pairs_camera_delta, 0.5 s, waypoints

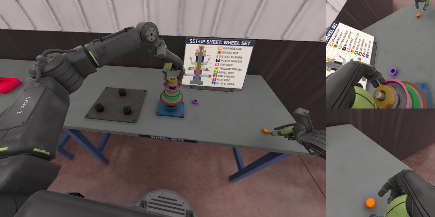R 523 106 563, -22 26 94, 90 -33 30, 23, tips 15 20 124, 15 72 125, 6 44 75, -10 40 66, -21 39 59. L 46 -140 566, -1 67 74, -94 24 -23, 48, tips 15 -15 124, 24 -78 125, 6 -79 125, -10 -40 66, -22 -40 59. Base. Camera 1342, 0 -67 -74

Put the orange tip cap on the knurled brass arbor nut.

R: position x=+0 y=+0 z=-1 grip=+1 thumb thumb_x=+0 thumb_y=+1 thumb_z=+0 index index_x=+0 index_y=+0 index_z=+0 middle middle_x=+0 middle_y=+0 middle_z=-1 ring ring_x=+0 ring_y=+1 ring_z=+0 little little_x=+0 little_y=+0 little_z=+0 | L: position x=+0 y=+0 z=+0 rotation rx=+0.5 ry=-31.8 rz=-34.7 grip=-1 thumb thumb_x=+1 thumb_y=+0 thumb_z=+0 index index_x=+0 index_y=+0 index_z=+0 ring ring_x=+0 ring_y=+0 ring_z=+0 little little_x=+0 little_y=+0 little_z=+0 | base forward=+0 left=+0 turn_left=+0.0
